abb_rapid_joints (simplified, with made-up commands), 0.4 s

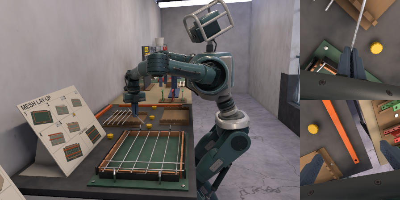R joints 109 82 -93 126 -78 102 -124, 329 -339 160, -1 0 -100, -19 -98 1, 110. L joints 111 46 -115 111 100 -75 -1, 428 193 81, 0 -1 -100, -88 -47 0, 3. Torso joints 316. Base. Camera 146 1391 436, 16 -96 -22, -99 -15 -5
T_ROB_R: MoveAbsJ [109.1,81.9,-92.7,126.1,-78.1,101.8,-123.5], v10, fine, tool0;
T_ROB_R: g_MoveTo 110.0;
T_ROB_L: MoveAbsJ [111.0,45.8,-115.3,110.9,100.3,-75.4,-1.3], v10, fine, tool0;
T_ROB_L: g_MoveTo 3.0;
Set_torso [315.9];
Set_base [0.0,0.0,0.0];

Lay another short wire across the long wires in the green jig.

T_ROB_R: MoveAbsJ [109.1,81.8,-92.7,126.1,-78.1,101.9,-123.5], v10, fine, tool0;
T_ROB_L: MoveAbsJ [115.4,64.2,-119.4,117.0,96.7,-79.4,3.6], v300, fine, tool0;
T_ROB_L: g_MoveTo 0.0;
Set_base [-0.1,0.0,0.0];
